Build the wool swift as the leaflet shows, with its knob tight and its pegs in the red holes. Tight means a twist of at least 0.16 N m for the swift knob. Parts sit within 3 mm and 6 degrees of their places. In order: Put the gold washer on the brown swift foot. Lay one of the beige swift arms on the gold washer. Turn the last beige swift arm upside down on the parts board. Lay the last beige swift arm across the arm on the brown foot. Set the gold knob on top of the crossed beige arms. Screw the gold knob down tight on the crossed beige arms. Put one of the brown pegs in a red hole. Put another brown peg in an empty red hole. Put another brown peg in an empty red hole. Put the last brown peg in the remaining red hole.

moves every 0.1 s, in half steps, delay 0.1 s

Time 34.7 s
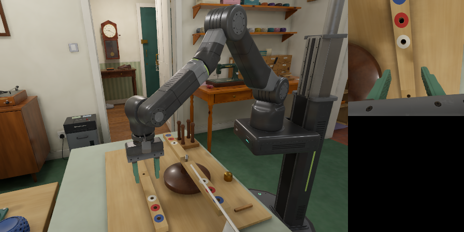C519 R475606384501600497406500467054e541490416

R490494541
R497496516504500501500
R500498502502500500500
hold
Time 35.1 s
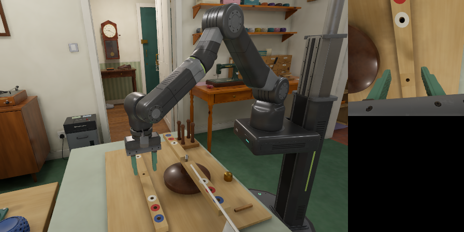C519 R473605391500600500406500467054e539488420

R502500502
R499516506
R498536510
R498546510
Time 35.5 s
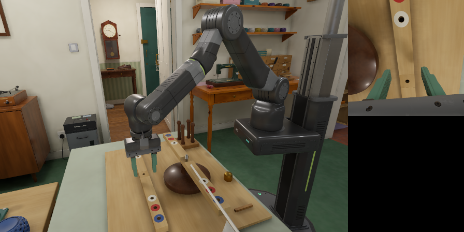C519 R472608391500600500406500467054e539489419

R499544506
R500536502
R502528500
R502514500
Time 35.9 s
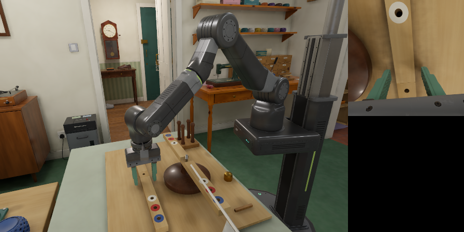C519 R472617392500600500406500467054e535495418

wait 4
R502498502500500500460
R502498502500500500460
R502498502500500500460
hold
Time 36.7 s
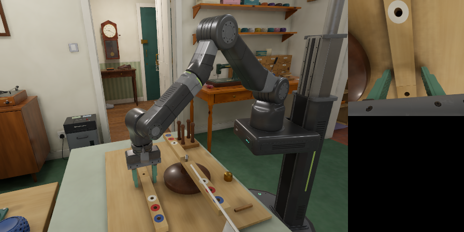C519 R472618392500600500406500467054e535496417

R502498500500500500463
hold
R502492500
R502466502
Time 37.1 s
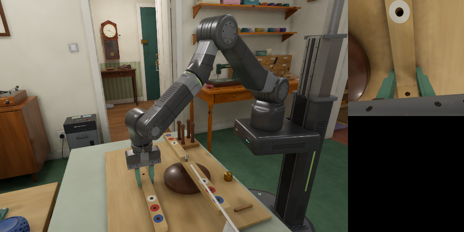C519 R472618392500600500406500467033e535496417

R502432502
R502406502
R502398502500504500500
R502418500500516500500
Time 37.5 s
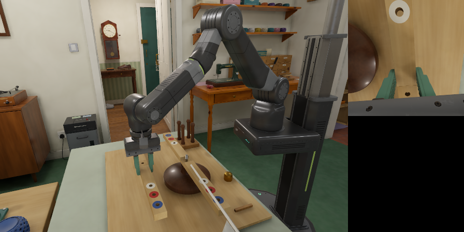C519 R472604392500600500405500467033e539489420

R504446501500530500500
R508464502500536500500
R511466504500538500500
R517468506500538500500
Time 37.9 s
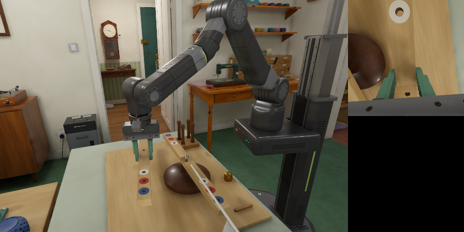C519 R473592392500600500401500489033e543483423

R522472504500536500500
R526476503500536500500
R529480506502538500500
R529484506502538500500
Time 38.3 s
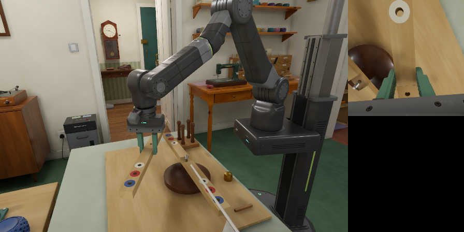C519 R477587393500600500402500518033e547478425

R531488506500536500500
R534490505500536500500
R536492505500536500500
R536496505500536500500
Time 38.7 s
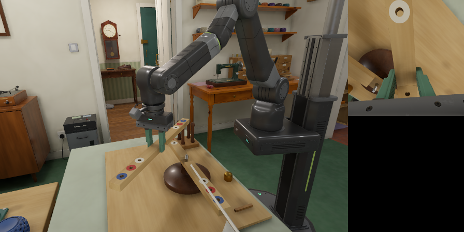C519 R484586394500600500410500544033e552473426

R533496507500538500500
R533498507500538500500
R534498505500536500500
R535500507500536498500
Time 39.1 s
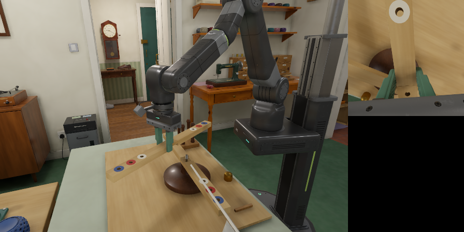C519 R491586394499600500426500568033e556470427

R533502507500538498500
R533504507500538500500
R534508505500536500500
R525514505500536500500
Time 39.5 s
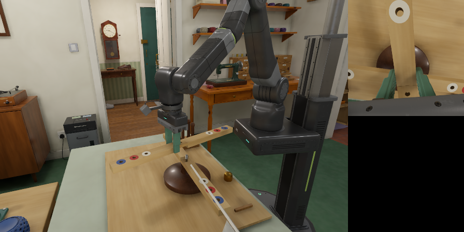C519 R498587395500600500449500586033e560468428

R518520504500534498500
R511514504500522498500
R505502503
hold
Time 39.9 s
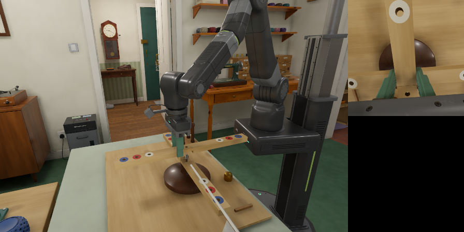C519 R501590396500600500467500594033e560468427

R502496502500500500500
hold
R502500502
R502518502
R502534502
R502534502
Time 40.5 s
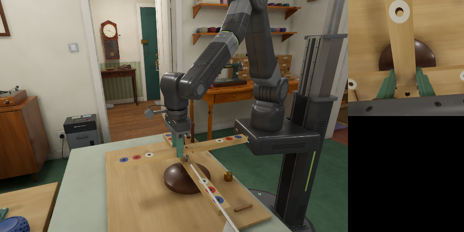C519 R501592396500600500467500594033e559468426

R504524503
R504512503
R502504502500500502500
hold
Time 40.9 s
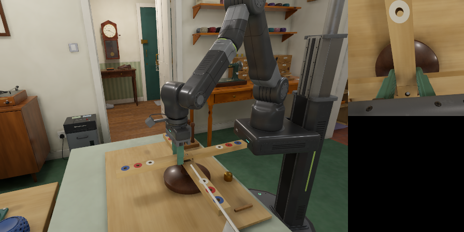C519 R501598396500600500467500594033e557471424

hold
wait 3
R500496500
hold
hold
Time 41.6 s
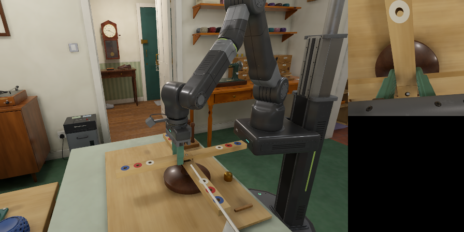C519 R501598396500600500467500594033e557471424

R502512502
R502528502500502500515
R500524502
R500508500
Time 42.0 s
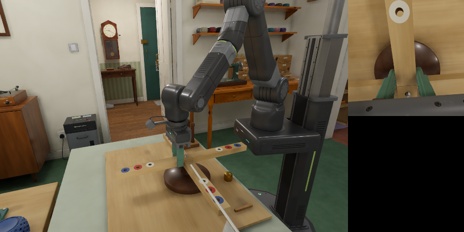C519 R501601396500600500467499594033e556473423

hold
hold
hold
hold
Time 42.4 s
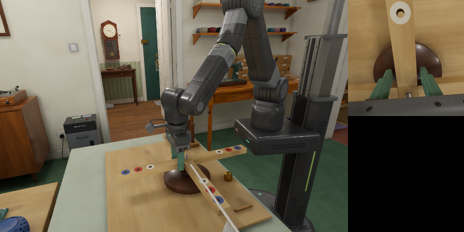C519 R500602395500600501468499595048e555474422

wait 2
R504472503498496500500
R510448502498490500497
R528446504500480502500
R546464503500470500500
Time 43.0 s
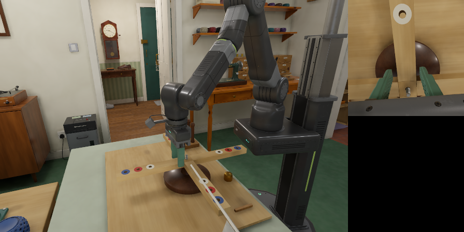C519 R501597396500600500464500593048e558470425

R559480502500464500500
R563490502500464500500
R567494503500464500500
R567496503500464500500
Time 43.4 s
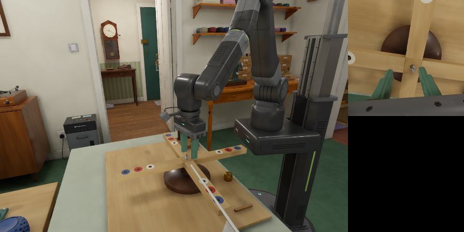C519 R512592396499600500443500582045e566464427

R567498501500464500500
R567500503500464498500
R565500503500464498500
R565500503500466500500
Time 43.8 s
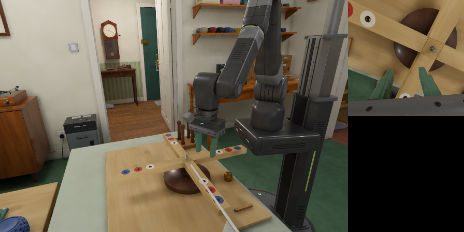C519 R526592396499600500423500564045e574461428

R565504503500466500500
R563512502500464500500
R553526502500464500500
R540532504500468498500
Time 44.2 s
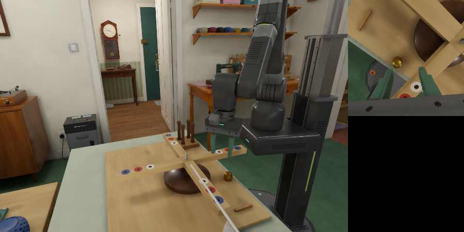C519 R540593396499600500409499542045e581458429

R522522502500480498500
R508508502
hold
hold
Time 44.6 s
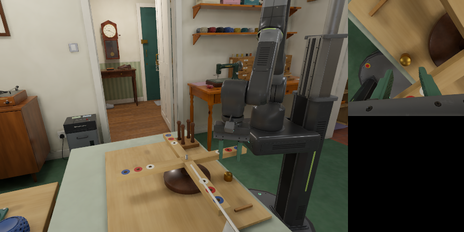C519 R545598396500600500404500527045e582459425

R500526500
R502554500
R502572500
R502570502
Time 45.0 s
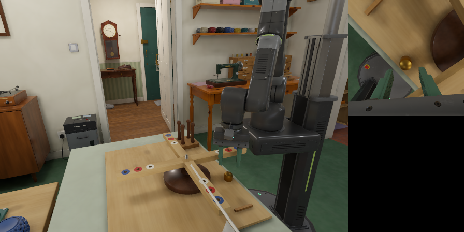C519 R545606396500600500404500527045e579463421

R502558502
R502540502
R500520502
R500506502
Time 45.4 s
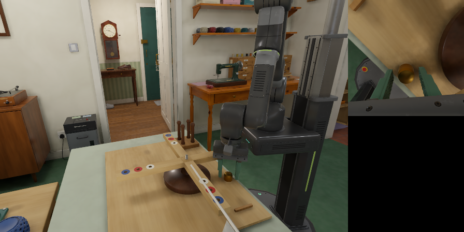C519 R545616396500600500404500527045e573471411

hold
hold
R502498502498500500460
R502498502498500500460
R500498502500500500460
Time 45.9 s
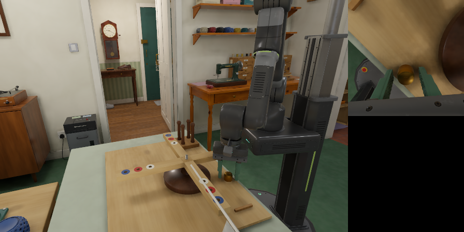C519 R545617396500600500404500527045e573471411

hold
R502500500500500500467
hold
R502482502
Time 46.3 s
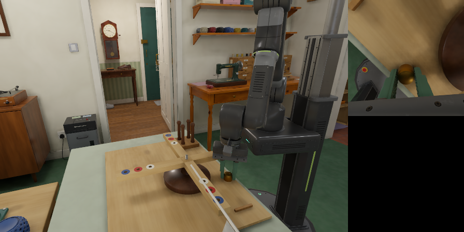C519 R545617396500600500404500528029e573471411

R502452502500498500500
R495430503500488500500
R487426504500474500500
R473432503500464500500
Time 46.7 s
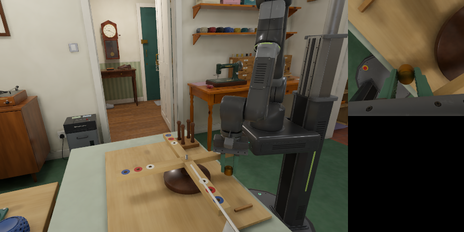C519 R545609396500600500403500524028e577465417

R459442502500462500500
R446452503500462500500
R440462506500462500500
R435470507500460500500
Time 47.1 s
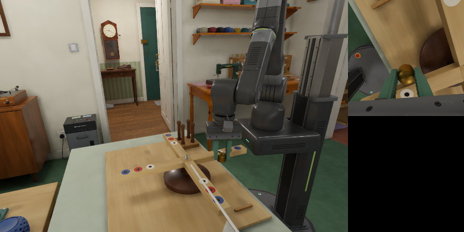C519 R537596396500600499400500497028e578460427

R431476507500460502500
R431478507500462502500
R431480507500462500500
R431480507500462500500
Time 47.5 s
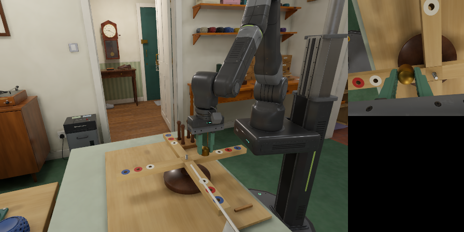C519 R522591398500600499405500468028e572461430

R434480505500462502500
R450484504500472502500
R477492503
R497496504500496500500
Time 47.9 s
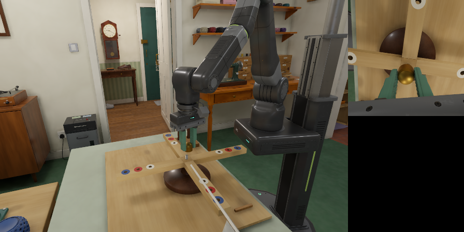C519 R509587398501600499416500445028e566463430

hold
hold
hold
R502518502500502502500
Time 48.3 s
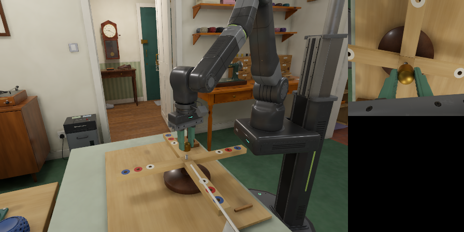C519 R508587398501600500417500444028e566463430

R504538503502502502500
R504540503
R504528501
R502512502
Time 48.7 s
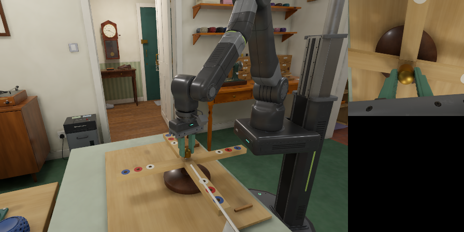C519 R509594398500600501417500444028e563466428

hold
hold
R502500500498542500500
R502500500498586500500
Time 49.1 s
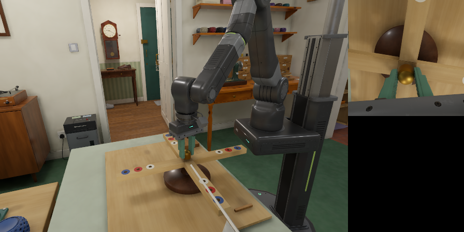C519 R509595399500600501415500447028e563466427

R502500500500606500500
R502500500500608500500
R502500500500608500500
R502500500500606500500
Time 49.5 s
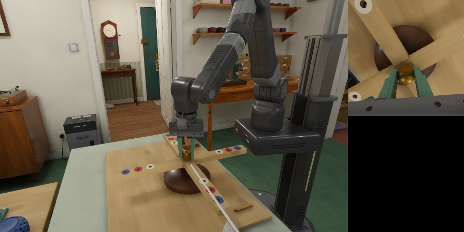C519 R508595399500600501402500521028e562467427

R502500500500606502500
R502500500500608502500
R504500501500608500500
R504500501500606500500
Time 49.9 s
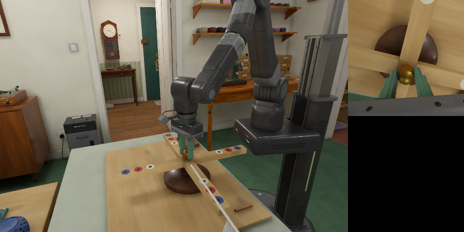C519 R508595399500600500446500584028e562467427

R504500501500606500500
R502500500500608500500
R502500500500608500500
R502500500500606500500
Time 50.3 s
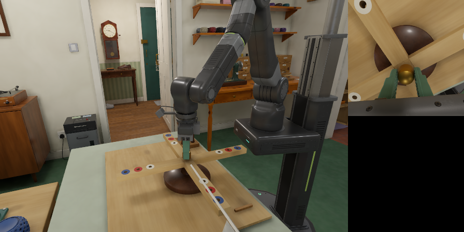C519 R508595399500600500521500598028e562467427

R502500500500606500500
R502500500500608500500
R502500500500608500500
R502500500500606500500
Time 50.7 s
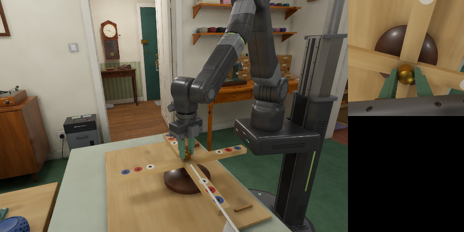C519 R508595399500600500584500554028e562467427

R502500500500606500500
R502500500500608500500
R502500500500608500500
R502500500500600500514
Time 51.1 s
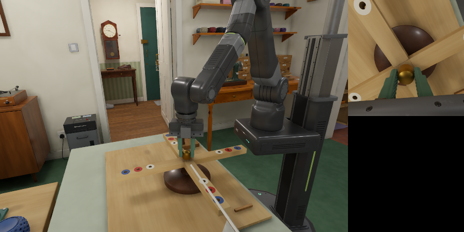C519 R509595399500600500598500479028e562466427

R502500500500562500508
R502500500500524500500
hold
hold
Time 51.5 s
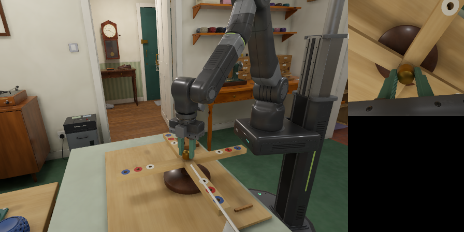C519 R509595399500600500583500444030e562466427

hold
hold
hold
R502498500500452500500
R502498500500406500500
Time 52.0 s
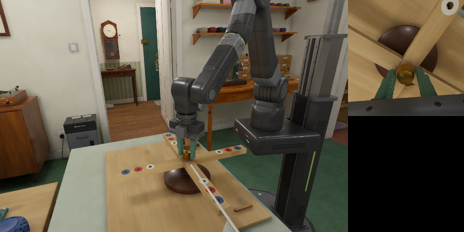C519 R509595398500600500585500447036e562467427

R502500502500388500500
R502500502500388500500
R502498502500386500500
R502498502500386500500
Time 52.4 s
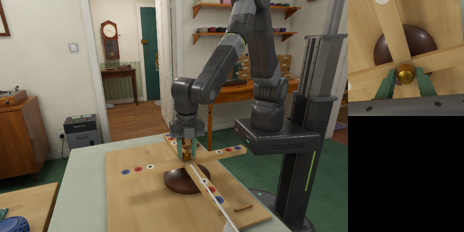C519 R509596398500600500597500525036e562467427

R502498502500386500500
R502498502500386498500
R502498502500386498500
R502498502498388500500
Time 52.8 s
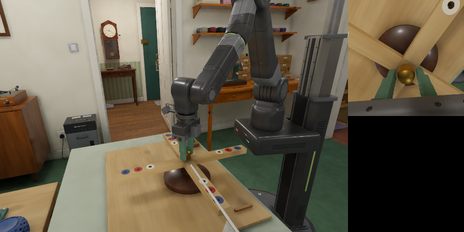C519 R509595398500600501546499589036e562467427

R502498502498388500500
R502498502500386500500
R502498502500386500500
R502498502500386500500
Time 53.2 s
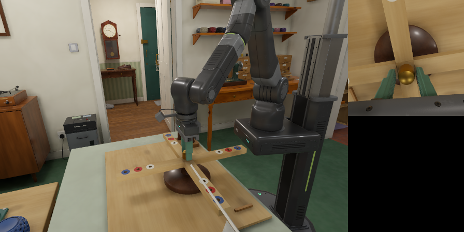C519 R509595398500600500465500594036e562467427

R502498502500386500500
R502500502500386500500
R502498502500388500500
R502498502500388500500
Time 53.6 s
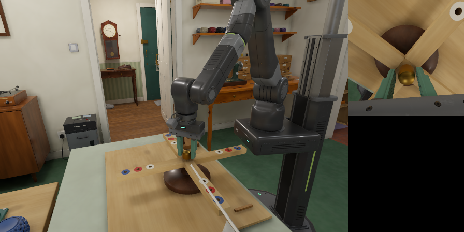C519 R509595399500600501407500537036e562467427

R502498500500386500500
R502498500500386500500
R500498502498386500500
R502498502498386500500
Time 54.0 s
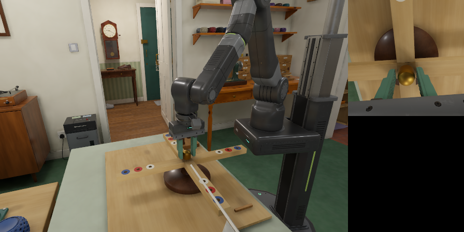C519 R509595398500600501410500456036e562467426

R502498502500386502500
R502498502500386502500
R502498502500388500500
R502500502500388500500
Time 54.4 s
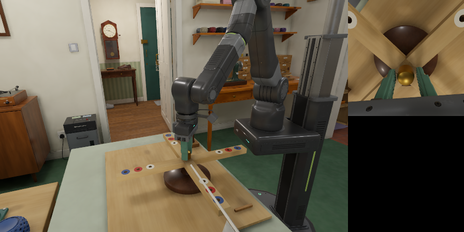C519 R509595398500600500473500404036e563467427

R502500500500386500500
R502498502500394500500
R502498502498432500500
hold
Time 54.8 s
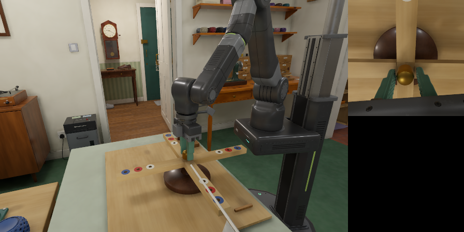C519 R509595398500600500548500412036e562467427

R500498502500496500500
R500498502500500500485
hold
hold
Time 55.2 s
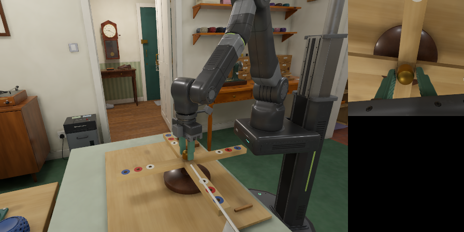C519 R509595398500600500552500415036e562467427

hold
hold
hold
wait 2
R504498501500546500490
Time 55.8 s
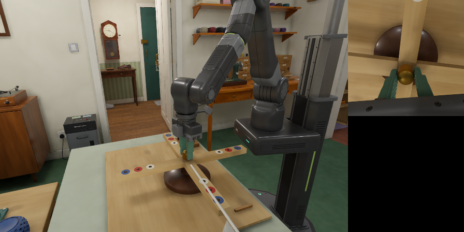C519 R508595399500600500552500415029e562467427

R504498501500594500500
R504498501500614500500
R502498500500614500500
R502498500500614500500
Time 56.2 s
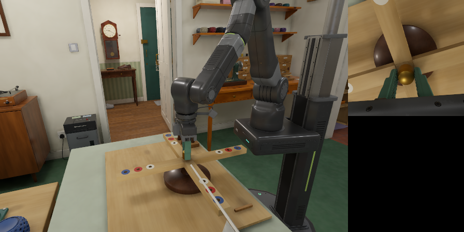C519 R508595399500600500501500400029e562467427

R502498500500616500500
R502498500500616500500
R502498500500614500500
R502498500500614500500
